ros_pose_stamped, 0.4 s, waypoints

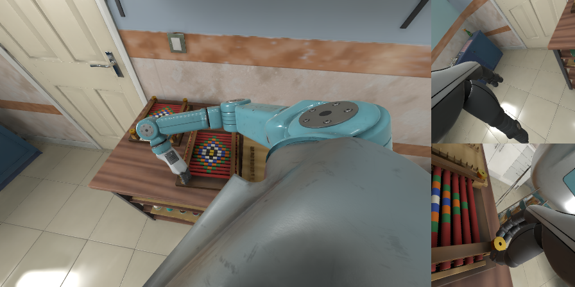R 368 -191 876, 0 0 -100, -98 18 0, 26, tips 15 27 124, 23 67 125, 6 67 125. L 367 336 1105, 0 0 -100, -100 0 0, 96, tips 15 12 123, 21 -106 124, 4 -106 125. Base. Head -52 51. Camera 96 -59 1416, 39 -49 -78, -78 -62 0
right_pose: {position: {x: 0.3682, y: -0.1910, z: 0.8762}, orientation: {x: -0.638, y: 0.770, z: 0.001, w: 0.001}}
right_gripper: {position: 0.0257}
right_thumb: {thumb_x: 0.0150, thumb_y: 0.0267, thumb_z: 0.1244}
right_index: {index_x: 0.0235, index_y: 0.0674, index_z: 0.1250}
right_middle: {middle_x: 0.0061, middle_y: 0.0674, middle_z: 0.1247}
left_pose: {position: {x: 0.3666, y: 0.3363, z: 1.1048}, orientation: {x: 0.707, y: -0.707, z: 0.000, w: 0.000}}
left_gripper: {position: 0.0960}
left_thumb: {thumb_x: 0.0151, thumb_y: 0.0120, thumb_z: 0.1231}
left_index: {index_x: 0.0212, index_y: -0.1057, index_z: 0.1242}
left_middle: {middle_x: 0.0041, middle_y: -0.1062, middle_z: 0.1253}
base: {forward: 0.0000, left: 0.0000, turn_left: 0.000}
head: {pan: -0.900, tilt: 0.895}

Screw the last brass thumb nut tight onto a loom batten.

right_pose: {position: {x: 0.3687, y: -0.1919, z: 0.8762}, orientation: {x: -0.444, y: 0.896, z: 0.002, w: -0.001}}
right_gripper: {position: 0.0056}
right_thumb: {thumb_x: 0.0167, thumb_y: 0.0471, thumb_z: 0.1187}
right_index: {index_x: 0.0227, index_y: 0.0590, index_z: 0.1232}
right_middle: {middle_x: 0.0061, middle_y: 0.0582, middle_z: 0.1221}
left_pose: {position: {x: 0.3666, y: 0.3364, z: 1.1048}, orientation: {x: 0.707, y: -0.707, z: 0.000, w: 0.000}}
head: {pan: -0.898, tilt: 0.895}
